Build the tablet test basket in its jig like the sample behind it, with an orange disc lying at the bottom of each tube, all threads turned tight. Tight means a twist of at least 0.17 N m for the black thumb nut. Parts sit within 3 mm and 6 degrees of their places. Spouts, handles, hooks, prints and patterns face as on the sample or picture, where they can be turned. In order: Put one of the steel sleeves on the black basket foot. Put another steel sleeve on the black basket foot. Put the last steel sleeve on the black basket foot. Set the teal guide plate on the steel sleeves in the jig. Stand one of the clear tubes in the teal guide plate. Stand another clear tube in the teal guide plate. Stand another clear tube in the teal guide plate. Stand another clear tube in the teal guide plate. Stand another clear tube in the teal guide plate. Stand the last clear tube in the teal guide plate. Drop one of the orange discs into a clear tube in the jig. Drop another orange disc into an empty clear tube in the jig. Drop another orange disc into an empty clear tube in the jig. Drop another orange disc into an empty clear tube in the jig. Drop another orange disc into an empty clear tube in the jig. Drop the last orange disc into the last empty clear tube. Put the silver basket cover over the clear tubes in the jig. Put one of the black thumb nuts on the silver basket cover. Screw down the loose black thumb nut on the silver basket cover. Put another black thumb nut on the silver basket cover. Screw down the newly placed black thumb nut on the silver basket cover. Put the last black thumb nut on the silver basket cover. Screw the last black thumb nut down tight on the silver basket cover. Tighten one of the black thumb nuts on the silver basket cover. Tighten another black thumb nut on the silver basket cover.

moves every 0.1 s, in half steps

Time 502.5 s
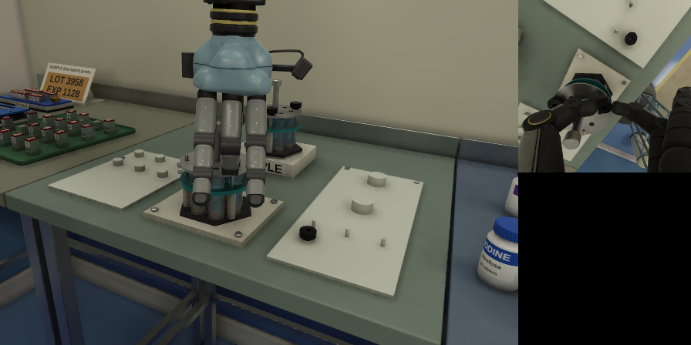C522 R491550376500600500503500400020t500477658i530620661m500520661r470620661e454381424

R500502500500552500500t500504497i500501499m500492495r500501499
R500502500500588500500t500507496i500497503m500487493r500497503
R502500501500606500500i500494505r500493505
R500498500500610500500t500508497i500493505m500487494r500493506
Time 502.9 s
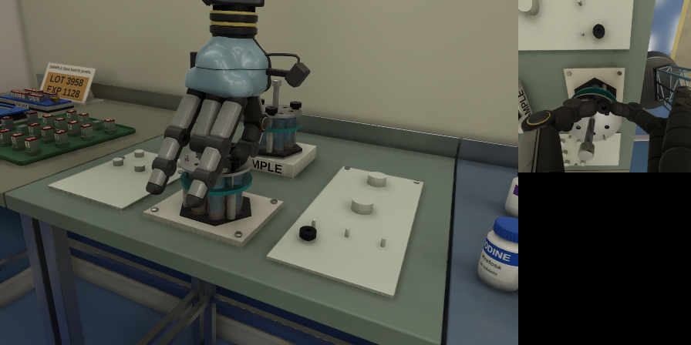C522 R491550376500600500442500418018t500477657i530616665m500518659r470615665e467374415

R500498500500610500500i500493505r500492505
R500498500500610500500i500494504r500492505
R500498500500612500500i500494504r500492505
R500498500500604500500i500494504r500492505
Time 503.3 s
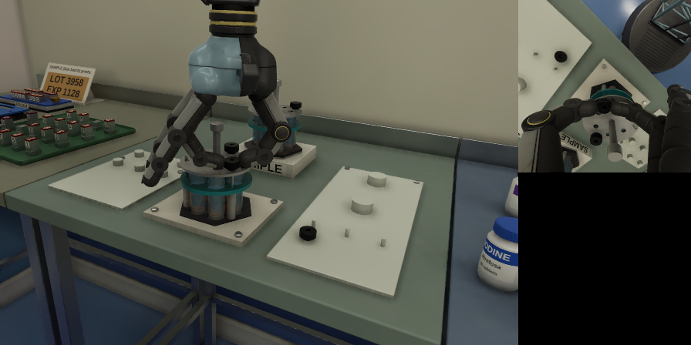C522 R491550376501600500402501478017t500478658i530609669m500518659r470607670e483368401

R500500500500564500500i500495503r500492504
R500500500499522502500
Ri500498501r500496502
Ri500497501r500495502
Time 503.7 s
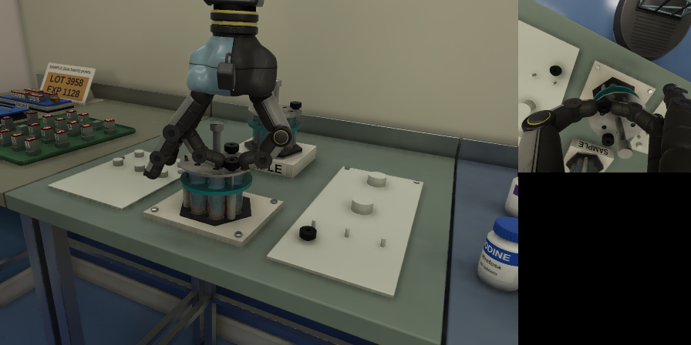C522 R491550376500600500400500507017t500478658i530604673m500519660r470598675e487366396

Rt500506497i500498501m500490495r500497501
R498500499500498500500t500502499i500501500m500497499r500500499
R498500499500496500500t500499500i500502499m500500501r500503499
R498500499500494500500m500501500r500503499
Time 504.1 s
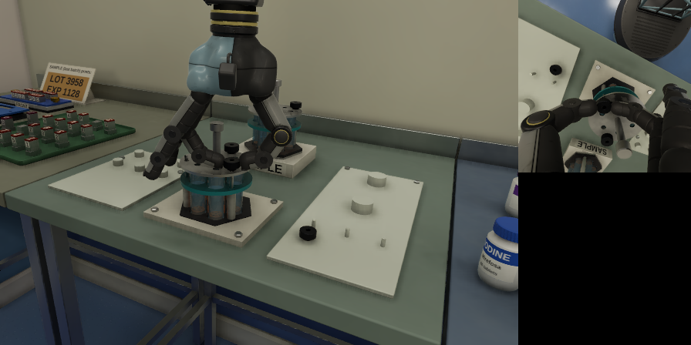C522 R491550376500600500400500505020t500476658i530603673m500519660r470598675e487366396

R500500500500486500500t500499500
R500500500500450500500t500499500m500501499
R498500499502412501500t500497500m500502500
R497500501502392501500m500502500
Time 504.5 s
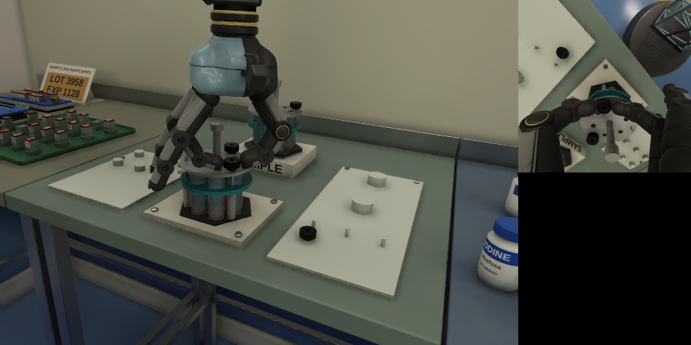C522 R491550376499600500408500460024t500475658i530604672m500521660r470599674e483368401

R500500500501388498500m500502500
R500500500501388498500t500499500i500505497r500506497e409538581
R498500499500390500500t500501500i500513491r500515491
R503500499500392500500t500501500i500514490r500516490
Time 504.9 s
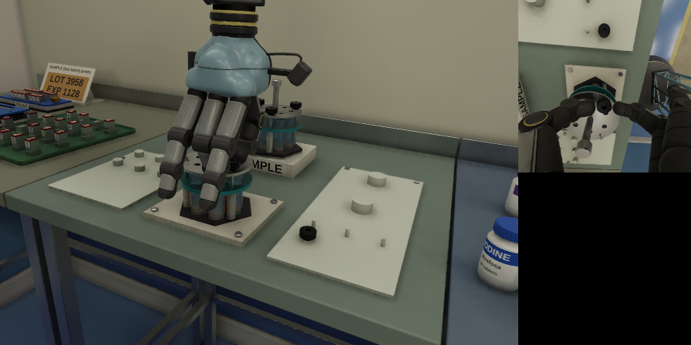C522 R491550376499600500468500405026t500474658i530611668m500523660r470608669e465375417

R503500499501398498500i500514490r500516489
R500500500501434498500i500510492r500512491
Rr500509493
Ri500503497
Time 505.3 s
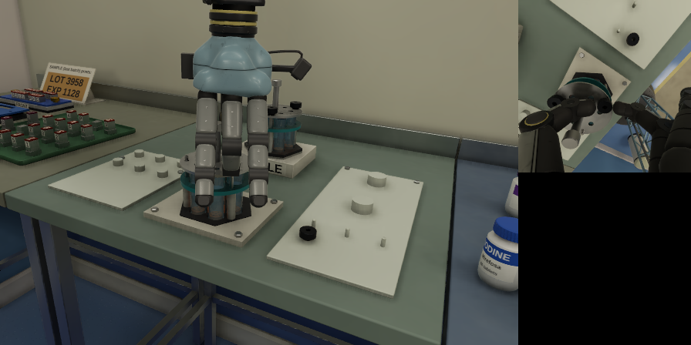C522 R491550376500600500508500400026t500474658i530623658m500523660r470623658e454383424

Ri500502498
Rt500501500m500499500r500501499
Rt500505500m500495500
R500500500500504500500
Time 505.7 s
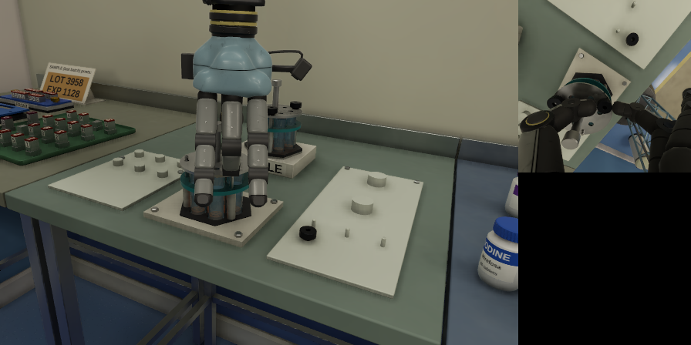C522 R491550376500600500507500400021t500476658i530624657m500521660r470624658e454383424

R500500500500506500500m500495500
R500500500500510500500t500501499i500499501m500497498r500501499e503496499
R500500500500542500500t500504497i500494505m500492495r500497502e529484482
R500500500500582500500t500507496i500493506m500487493r500493506
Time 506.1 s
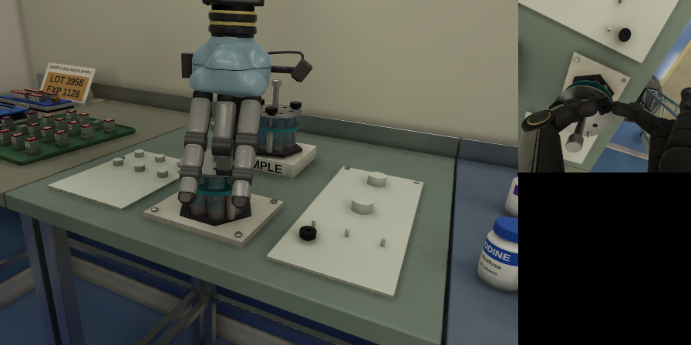C522 R491550376500600500484500401019t500478657i530621660m500520660r470620661e456381423

R502500501500604500500i500492506r500491507
R502498501500610500500t500507497i500492506m500487494r500493505
R500498500500612500500i500492506r500494504
R500498500499612502500i500492505r500493504
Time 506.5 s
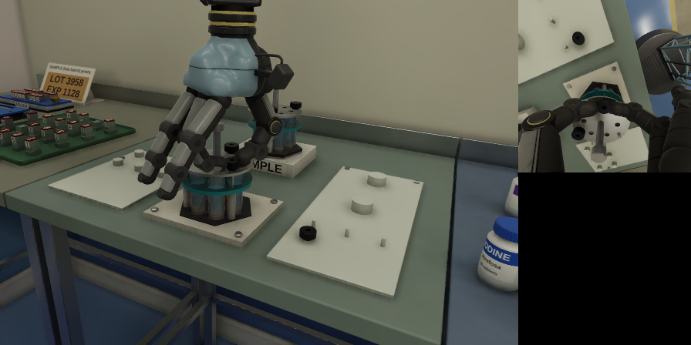C522 R491550376501600500416501445018t500478657i530612667m500519659r470610668e474371410

R500498500499612502500t500508497i500492505r500493505
R500498500500608500500i500492505r500492504
R498498499500572500500i500492505
R498500499500528500500i500492505r500499500
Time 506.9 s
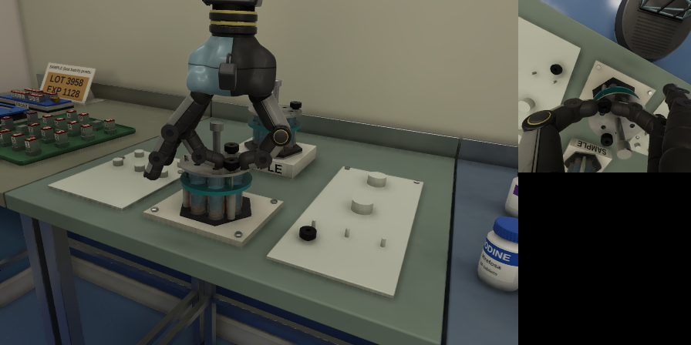C522 R491550376501600500400501505017t500478657i530603672m500519660r470602673e486367397

Ri500493504r500496502
Rr500494503
Rt500506497i500498501m500489495r500495502
Rt500503499i500501499m500495498r500501499
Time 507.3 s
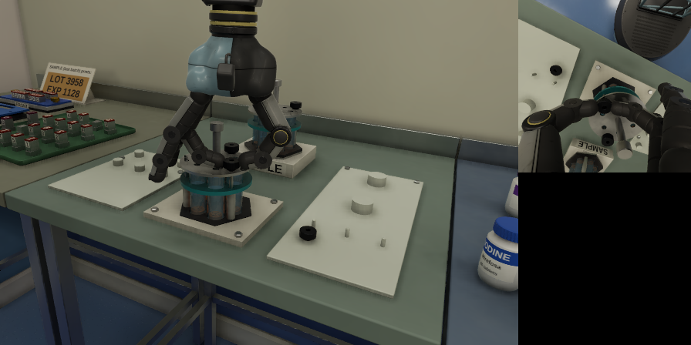C522 R491550376501600500400501506018t500478657i530597676m500519660r470597675e486367397

R500500500502496501500t500499500i500502499m500499500r500505497
R500500500502494501500m500501500r500505498
R500500500500492500500t500499500
R500500500500460500500t500499500m500501500
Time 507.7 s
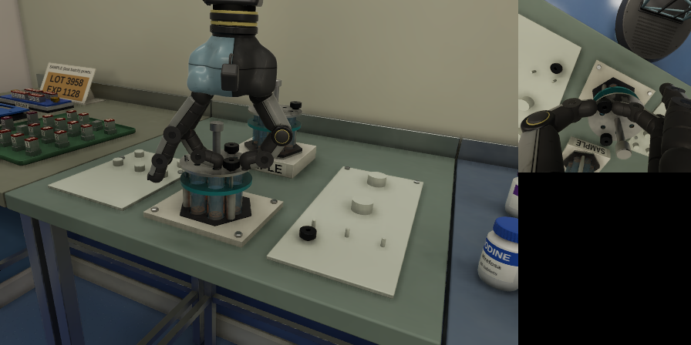C522 R491550376500600500400500499021t500476658i530599675m500521660r470603673e486367397

R498500499500418500500t500498500m500502499
R498500499500394500500t500497500
R499500502500388500500
R500500500500388500500
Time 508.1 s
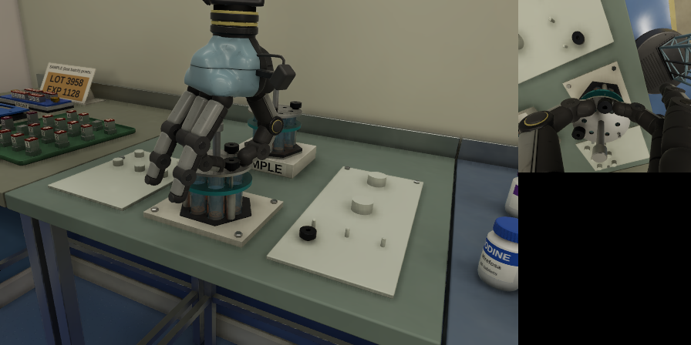C522 R491550376499600500430500429025t500474658i530599675m500523659r470602673e475371409

R499500497500390500500t500500501i500509495r500508495
R500500500501392498500t500501500i500513492r500511493
R500500500501394498500t500501500i500515490m500501501r500515490
R500500500501426498500i500514490r500513490
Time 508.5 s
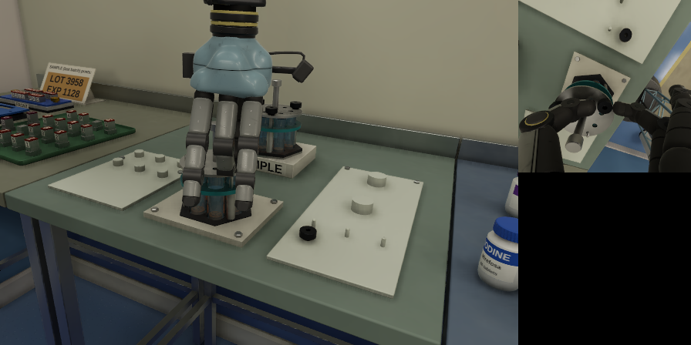C522 R491550376500600500501500400025t500474658i530613666m500523660r470615665e455381423

R501500498501468498500i500512491r500510492
R503500499i500509493r500507494
R503500499500502500500
Ri500503497
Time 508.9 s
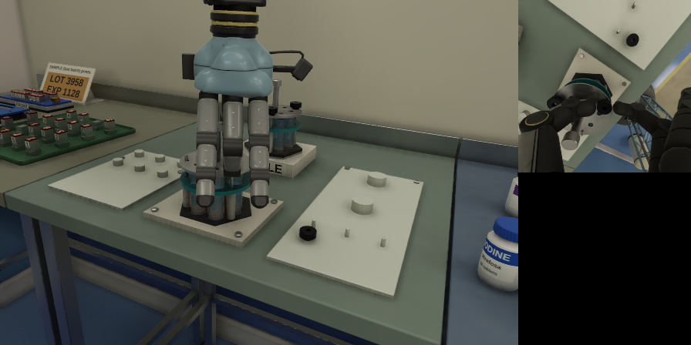C522 R491550376500600500508500400025t500475658i530623658m500523660r470623658e452384425

hold
Rm500499500r500501499
R500500500500502500500t500504500m500496500
R498500499500504500500t500505500m500495500
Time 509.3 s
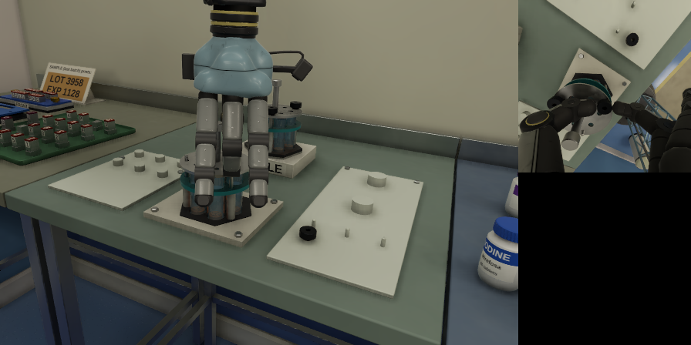C522 R491550376500600500507500400022t500476658i530625657m500522660r470624657e452384425

R500500500500504500500m500495500
R500498500500506500500t500499500m500498499
R500500500500536500500t500502498i500496504m500493496r500496504
R500500500500576500500t500506496i500493506m500488493r500493506
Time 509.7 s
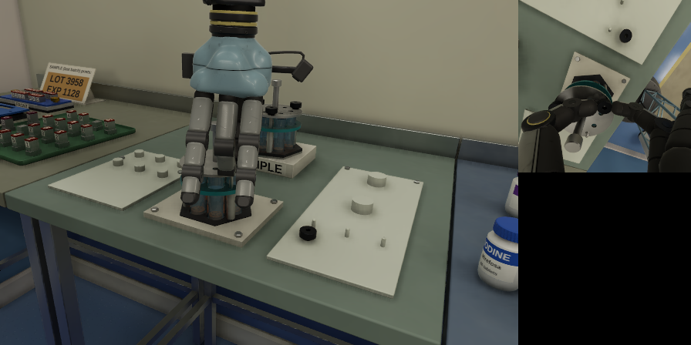C522 R491550376500600500495500400020t500477658i530624657m500520660r470624657e455382424

R500500500500602500500t500508496i500493506m500487493r500493506
R500500500500610500500i500492506m500487494r500492506
R499498502500610500500t500508497i500492506r500492506
R499498502499610502500i500492506r500492506
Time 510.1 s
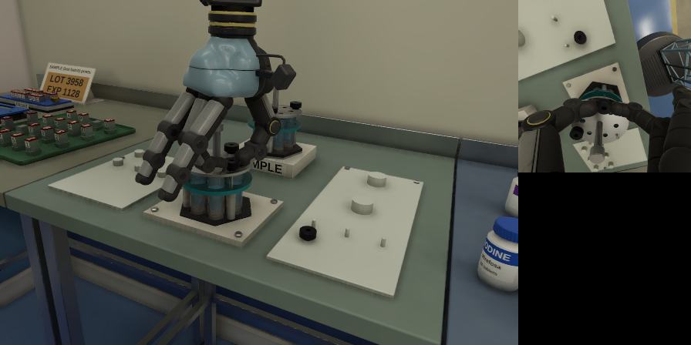C522 R491550376501600500425501434018t500478657i530615665m500519659r470615665e473372411

R500498500499610502500i500492505r500492505
R500498500500610500500i500492505r500492505
R499498502500582500500i500492505r500492505
R500500500499538502500i500492505r500492505
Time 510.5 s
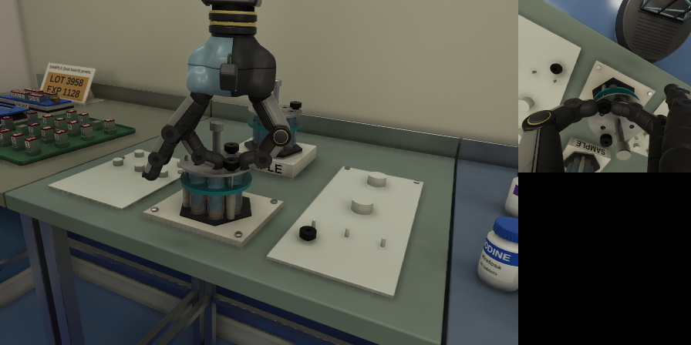C522 R491550376500600500400500506017t500478657i530604672m500519660r470604672e485367398

R500500500
hold
Rm500488494r500499500
Rt500503498i500500499m500494497
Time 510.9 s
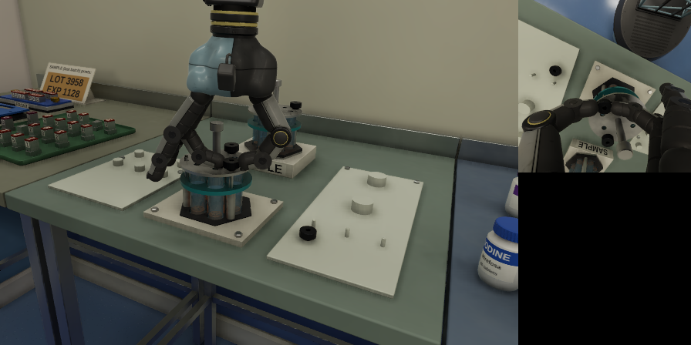C522 R491550376500600500400500507018t500478657i530599675m500519660r470599675e487367396

R500500500500496500500t500499500i500501499m500499500r500501499
R500500500500494500500m500501500
R500500500500494500500t500499500
R500500500500468500500t500499500m500501500
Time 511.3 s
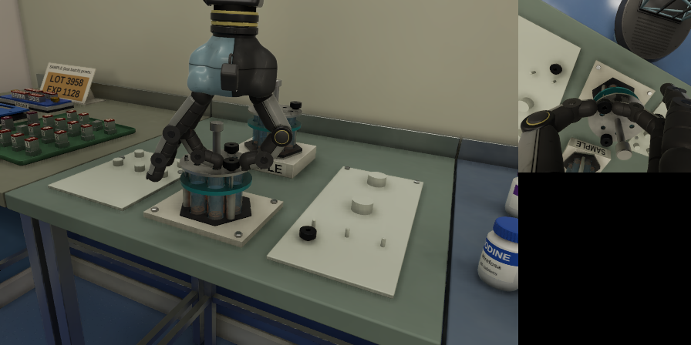C522 R491550376500600500400500501021t500477658i530600674m500521660r470600674e487367396

R498500499500424500500t500498500
R497500501502396501500t500497500m500502499
R498500499500390500500t500497500
R501500498501390498500
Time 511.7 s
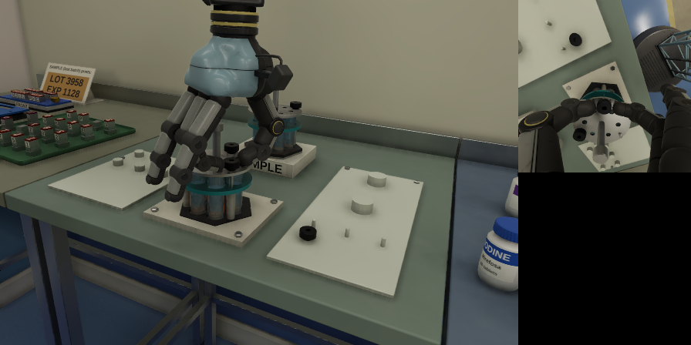C522 R491550376500600500427500432025t500474657i530600674m500523659r470600674e475371408

R500500500501388498500t500500501i500510494m500501500r500510494
R499498502500390500500i500516490r500516490
R500500500500394500500t500501500i500516489r500518488
R501500498500418500500i500514489r500514489
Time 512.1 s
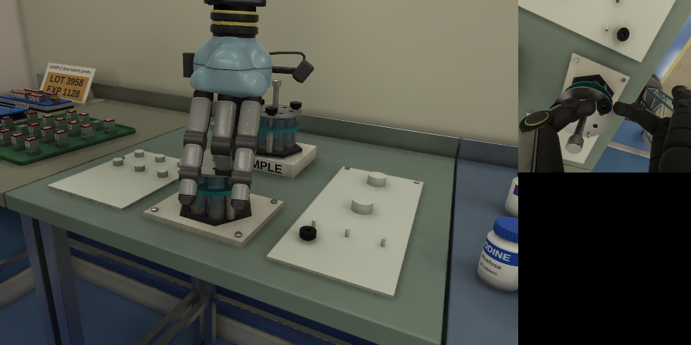C522 R491550376499600500490500401026t500474658i530614666m500523659r470614665e456381423

R501500498501460498500i500510492r500509492
Rr500506495
Rm500500501
Ri500501499
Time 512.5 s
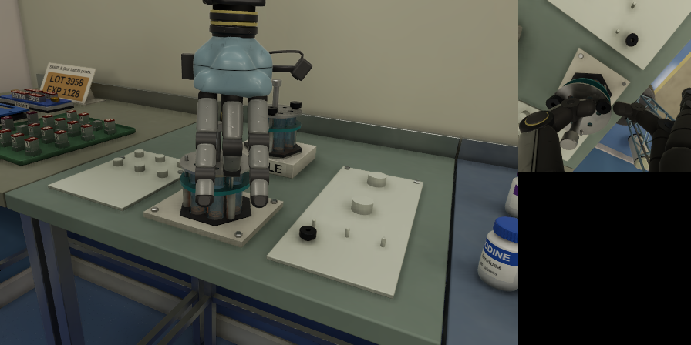C522 R491550376500600500508500400026t500474658i530624658m500523660r470624657e451384426

R499500502500502500500t500503500i500501499m500497500
R499500502500504500500t500505500m500495500
R500500500500506500500m500495500
R501500498500506500500t500499500m500499500
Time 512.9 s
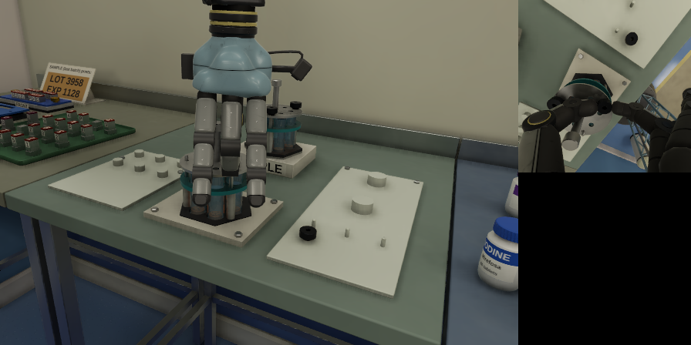C522 R491550376500600500505500400020t500477658i530624657m500520661r470624657e452384425

R501500498500528500500t500501498i500498502m500495497r500498502
R500500500500568500500t500505497i500493506m500491495r500493506
R500500500500596500500t500508496m500488493r500493506
R500500500500608500500i500492506r500492506
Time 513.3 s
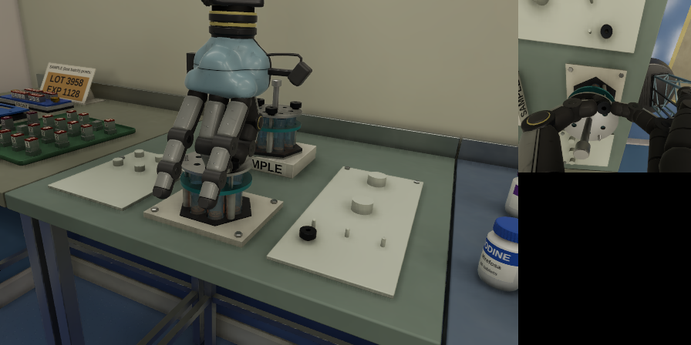C522 R491550376500600500453500412018t500477657i530619662m500519659r470618662e462377419

R500498500500612500500t500508497i500492506m500488495r500492506
R500498500500612500500i500492506r500492506
R502498501499610502500i500492505r500492505
R500500500501610503500i500492505r500492505
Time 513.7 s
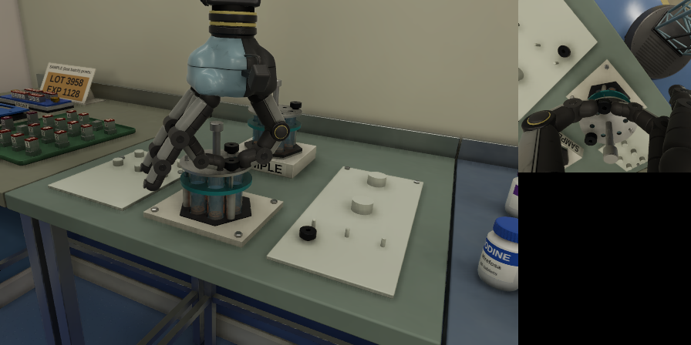C522 R491550376500600500403500476018t500478657i530609669m500519659r470608669e480369404

R500500500502590501500i500492505r500492505
R500498500500546500500i500492505r500492505
Ri500492504
hold
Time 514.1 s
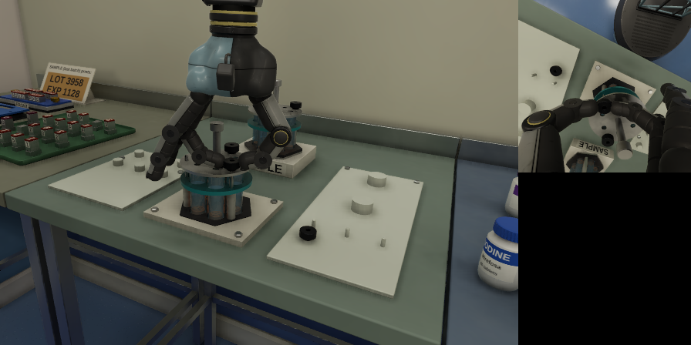C522 R491550376500600500400500507017t500478657i530601674m500519660r470601674e486367397

Ri500496502r500499500
Rt500504498i500499500m500493497
R500500500500498500500t500501500i500502499m500499500r500501499
R500500500500496500500t500499500i500503499m500501500r500501500
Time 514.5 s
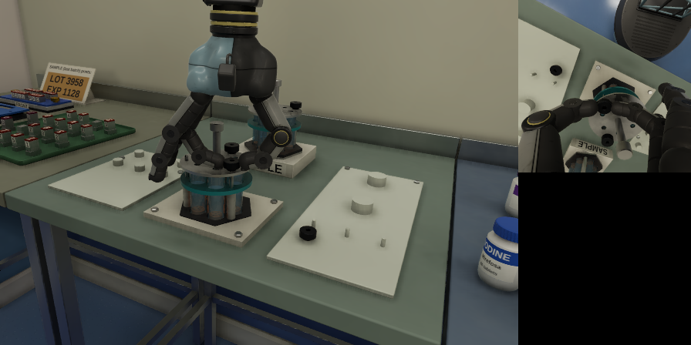C522 R491550376500600500400500506018t500478657i530597675m500519660r470599674e486367397

R498500499500494500500t500499500r500501500
R498500499500474500500t500499500
R500500500500432500500t500499500m500501500
R500500500500400500500t500497500m500502500
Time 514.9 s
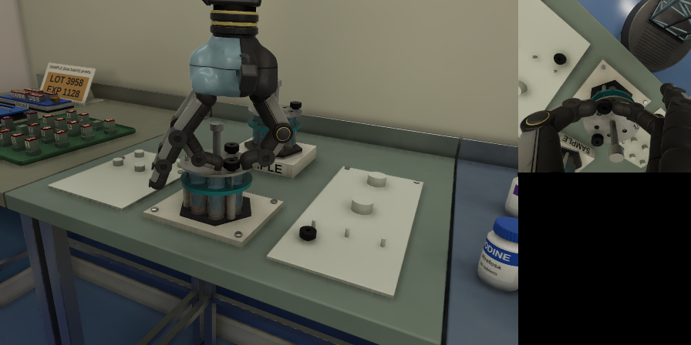C522 R491550376500600500404500471022t500476658i530600674m500522660r470601674e483368401

R497500501500390500500m500502499
R497500501500390500500
R500500500500390500500i500510494m500501500r500510494
R503500499500390500500t500501500i500515491r500514491
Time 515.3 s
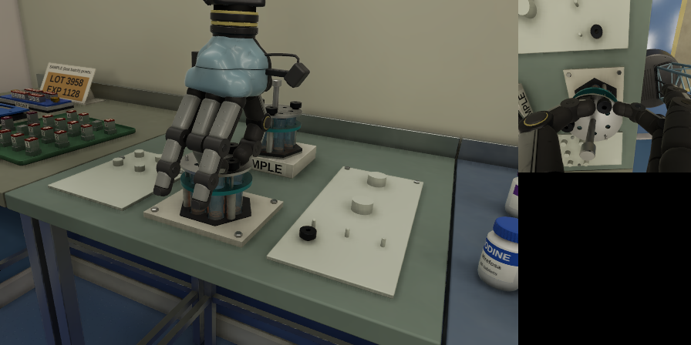C522 R491550376500600500448500415026t500474658i530602673m500523659r470602673e466375416

R501500498501392498500t500501500i500519487r500514491
R500500500501410498500i500512491r500512491
R500500500500452500500i500506495r500510492
Ri500505496r500505495
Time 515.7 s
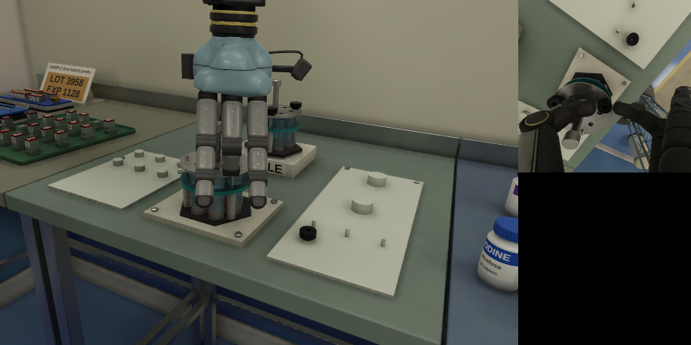C522 R491550376500600500508500400025t500475657i530618663m500523660r470619662e451384426

Ri500508493r500505496
Ri500505496r500505496
Rt500502500i500504496m500497500r500506495
R497500501501504498500t500505500m500495500
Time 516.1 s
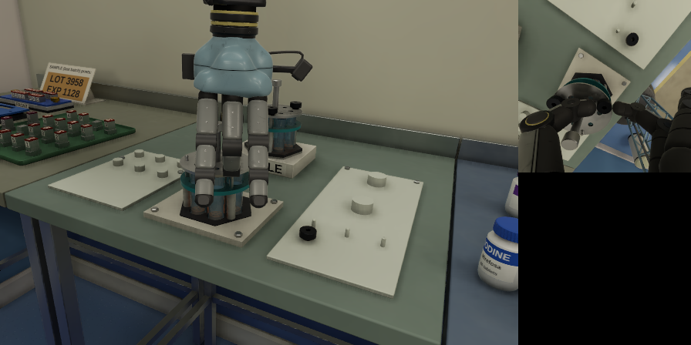C522 R491550376500600500507500400024t500475657i530623658m500523660r470623659e452384426

R500500500
R500500500500506500500t500499500m500499500
R500500500500522500500t500501499i500498502m500496498r500499500
R500500500500560500500t500504497i500493506m500491495r500496503e546470474
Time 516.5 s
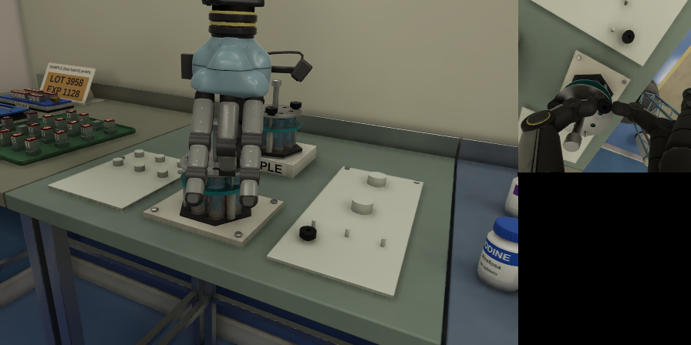C522 R491550376500600500499500400021t500476658i530625657m500521660r470623658e453383425

R500500500500592500500t500507496m500487493r500492506
R500500500500606500500i500492506r500493506
R502498501500610500500t500508497i500492506m500488495r500495504
R500498500500612500500i500492506r500497502
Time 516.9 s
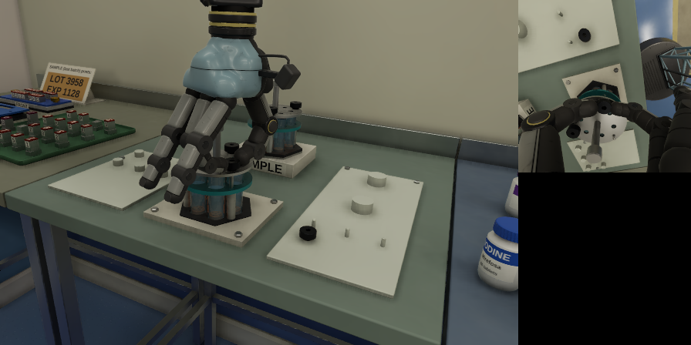C522 R491550376501600500431500427018t500478657i530615664m500519659r470612668e470373413

R500498500500612500500i500492505r500497502
R500498500499610502500i500492505
R500500500501596503500i500492505m500488494r500497502
R500498500502556501500i500492505
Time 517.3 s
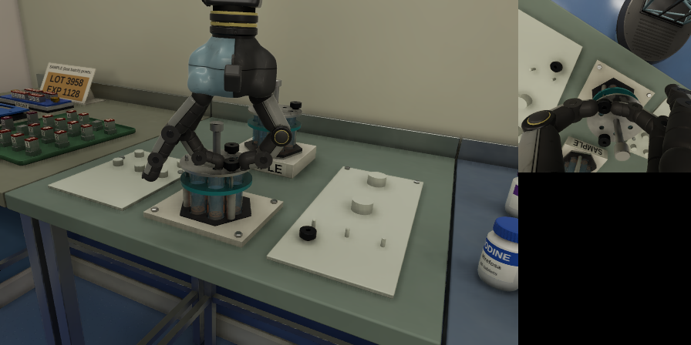C522 R491550376500600500400500504017t500478657i530605671m500519660r470608670e485367398

Ri500492505
hold
hold
Rt500505498i500499500m500492496
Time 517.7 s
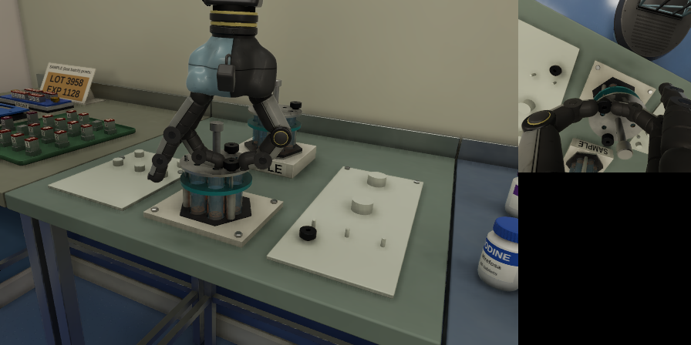C522 R491550376500600500400500507017t500478657i530598675m500519660r470607671e486367397

R500500500500496500500t500501499i500501499m500498499
R500500500500494500500t500499500i500502499m500501500
R498500499500486500500
R498500499500450500500t500499500
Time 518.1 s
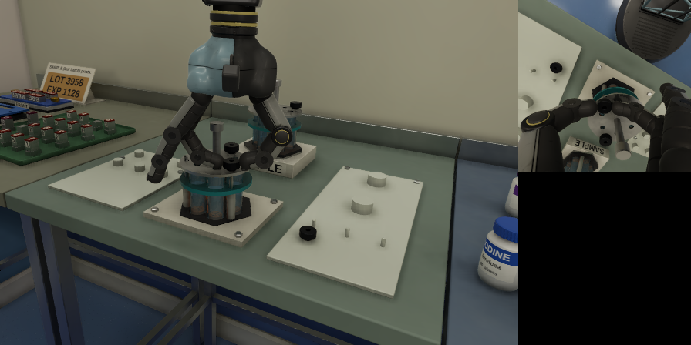C522 R491550376500600501400500497021t500477657i530600674m500521660r470607671e485367398

R500500500500410500500t500499500m500501500
R499500502500392500500t500497500m500502500
R500500500500388500500
R501500498500388500500t500498500m500501499
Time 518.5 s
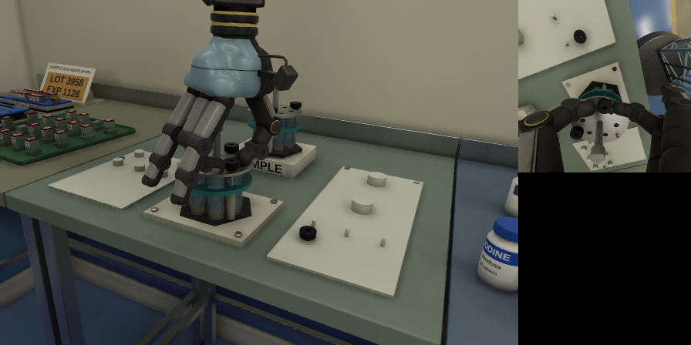C522 R491550376499600500426500433024t500475657i530600674m500522660r470607671e472372411

R501498498501390498500i500505497r500503498
R498500499501392498500i500514491m500501500r500510493
R500500500501398498500i500515490r500513490
R502500501501436498500t500500501i500516489r500512490
